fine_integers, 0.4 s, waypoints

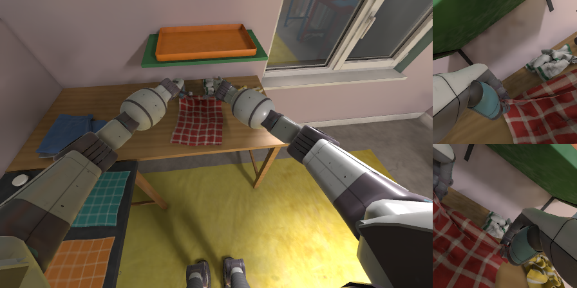R 935 -97 94, 32 0 -95, 95 -4 32, 0, tips 21 51 151, 29 70 153, 6 69 153. L 969 124 98, 31 -2 -95, -95 4 -31, 0, tips 21 -52 152, 30 -70 155, 6 -65 153. Base. Head -6 54. Camera 113 -7 749, 58 -6 -81, -10 -100 0
93512,-9693,9356,20938,20006,3367,0,2079,5150,15082,2866,6997,15336,609,6857,15294,96931,12373,9816,-20115,20954,-3439,0,2116,-5167,15201,3015,-6971,15459,557,-6526,15258,0,0,0,-988,9511

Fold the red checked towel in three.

89592,-9278,8615,21227,19703,3286,0,2478,7445,14078,2875,5280,14625,631,6217,14978,92791,13060,9101,-19858,21320,-3424,0,2520,-7844,14015,2932,-4962,14621,656,-6009,15023,10,-10,1,-975,9510
